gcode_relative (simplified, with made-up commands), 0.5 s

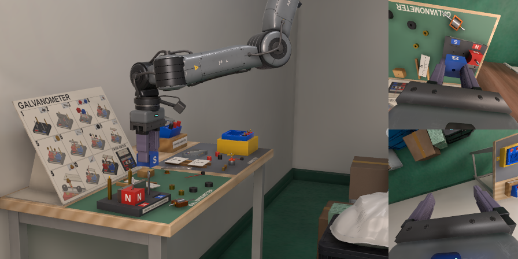R 392 -525 427, 0 0 -100, 0 100 0, 94. L 313 574 128, 0 -1 -100, -5 100 -1, 38. Base. Camera -483 1720 452, 49 -85 -18, -87 -50 1

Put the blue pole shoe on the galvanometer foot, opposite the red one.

T2 G91 G1 X0.5 Y0.8 Z-7.8 A0.2 B-0.3 C-1.6 S28.2
